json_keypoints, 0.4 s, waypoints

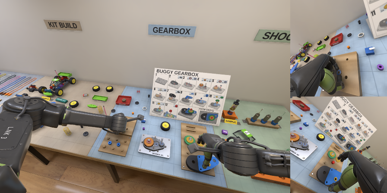R 390 -163 117, -1 0 -100, 100 1 -1, 84, tips 15 -3 125, 24 96 125, 6 97 125, -10 40 66, -21 39 60. L 511 235 17, 7 2 -100, -87 -50 -7, 7, tips 17 -31 107, 18 -62 108, 7 -44 74, -10 -40 66, -22 -39 60. Base. Camera 106 17 627, 74 16 -65, 21 -98 0
{"right": {"points": [391.0, -163.2, 237.4, 338.2, -163.7, 117.7, 442.4, -163.1, 117.1], "thumb": [14.8, -2.8, 124.5], "index": [23.9, 96.3, 125.1], "middle": [6.4, 96.6, 125.4], "ring": [-9.6, 39.9, 65.8], "little": [-21.2, 38.9, 59.8]}, "left": {"points": [502.7, 232.3, 136.5, 498.9, 228.2, 15.9, 522.5, 241.7, 17.8], "thumb": [17.3, -30.6, 106.5], "index": [18.0, -62.2, 108.2], "middle": [6.5, -43.7, 74.5], "ring": [-10.0, -40.0, 66.2], "little": [-21.7, -38.9, 59.6]}, "base": [0.0, 0.0, 0.000]}

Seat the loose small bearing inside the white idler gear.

{"right": {"points": [391.1, -163.0, 237.4, 338.3, -163.5, 117.7, 442.5, -162.8, 117.1], "thumb": [14.6, -2.2, 124.6], "index": [23.9, 96.6, 125.1], "middle": [6.5, 96.9, 125.4], "ring": [-9.7, 39.4, 65.4], "little": [-21.0, 38.8, 59.9]}, "left": {"points": [503.4, 232.2, 137.0, 500.0, 228.6, 16.5, 521.2, 240.6, 18.0], "thumb": [17.3, -31.9, 105.7], "index": [18.2, -56.9, 106.6], "middle": [6.5, -43.7, 72.5], "ring": [-10.0, -40.0, 64.2], "little": [-21.2, -39.3, 59.4]}, "base": [0.2, 0.1, 0.000]}
